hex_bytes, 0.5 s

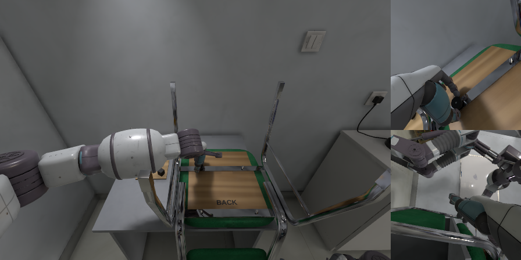R 320 705 214, -69 37 62, -72 -33 -61, 0, tips 83 118 98, 33 101 130, 7 105 137. L 18 565 515, 0 100 0, -14 0 -99, 15, tips 14 -34 153, 31 -84 155, 9 -55 88. Base. Head 0 35. Camera 1401, 0 58 81, 100 0 0

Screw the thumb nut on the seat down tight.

800800800800800800FFF8008008008008008008008008007FA7DA7E9800800800D588248207FE7DD7F17FF80080081A800800800800800
